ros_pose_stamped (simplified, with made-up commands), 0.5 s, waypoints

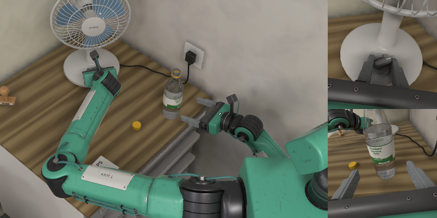R 566 212 973, 56 79 -25, 81 -58 -1, 91. L 764 554 940, 82 27 -51, 31 -95 0, 31. Camera -458 428 2150, 65 -8 -75, -2 -100 8
right_pose: {position: {x: 0.5664, y: 0.2116, z: 0.9731}, orientation: {x: -0.702, y: -0.360, z: -0.545, w: 0.284}}
right_gripper: {position: 0.0913}
left_pose: {position: {x: 0.7639, y: 0.5545, z: 0.9404}, orientation: {x: -0.858, y: -0.137, z: -0.488, w: 0.078}}
left_gripper: {position: 0.0312}

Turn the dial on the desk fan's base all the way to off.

right_pose: {position: {x: 0.5666, y: 0.2116, z: 0.9730}, orientation: {x: -0.703, y: -0.360, z: -0.544, w: 0.285}}
left_pose: {position: {x: 0.7638, y: 0.5535, z: 0.9387}, orientation: {x: -0.859, y: -0.136, z: -0.487, w: 0.078}}
left_gripper: {position: 0.0272}
